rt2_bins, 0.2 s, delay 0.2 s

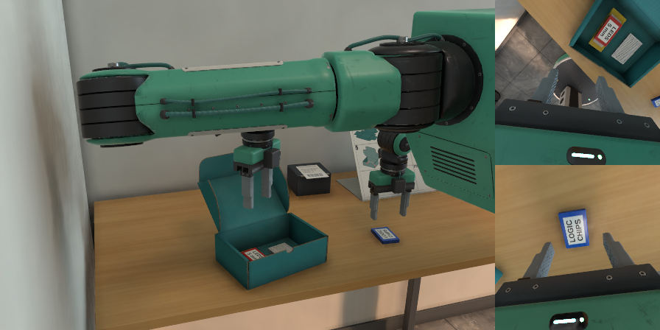R 425 -136 73, 0 -1 -100, -29 -96 1, 76. L 398 297 228, 0 0 -100, 43 -90 0, 59. Base. Camera -419 788 649, 82 -47 -34, -50 -87 0

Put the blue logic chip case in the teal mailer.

0 129 130 99 128 128 124 78 128 128 128 128 128 128 118 128 128 128
